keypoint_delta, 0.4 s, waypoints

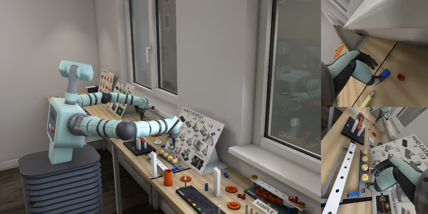R 43 696 1600, -2 100 -1, 8 1 100, 30, tips 13 18 104, 17 61 105, 3 61 105. L -161 769 2343, 0 100 -1, 24 -1 -97, 30, tips 12 -19 104, 18 -61 105, 3 -61 105. Base. Camera 816, -1 27 96, 100 3 0

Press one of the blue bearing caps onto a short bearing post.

R507512484519501496488501503t500500500i500500500m500500500 L500508499502500497500500506t500500500m500500500 B500501500
